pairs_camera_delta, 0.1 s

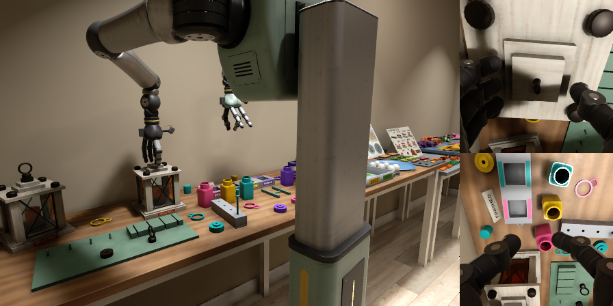R 8 -118 1165, 3 98 18, 61 13 -79, 29, tips 0 -24 145, 23 102 129, 0 23 146, -23 101 131. L -310 28 1063, 2 98 18, 57 14 -81, 65, tips 0 43 145, 23 -41 146, 0 -41 146, -23 -40 147. Base. Camera 426, -2 -98 -18

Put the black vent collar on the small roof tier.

R: position x=+1 y=-1 z=+0 grip=+1 thumb thumb_x=+0 thumb_y=-1 thumb_z=+0 index index_x=+0 index_y=-1 index_z=+0 middle middle_x=+0 middle_y=+0 middle_z=+0 ring ring_x=+0 ring_y=+3 ring_z=-3 | L: position x=-3 y=-23 z=-24 rotation rx=-0.1 ry=+1.0 rz=+0.1 grip=+1 thumb thumb_x=+0 thumb_y=+1 thumb_z=+0 index index_x=+0 index_y=+0 index_z=+0 middle middle_x=+0 middle_y=+0 middle_z=+0 ring ring_x=+0 ring_y=+0 ring_z=+0 | base forward=+0 left=+0 turn_left=+0.0
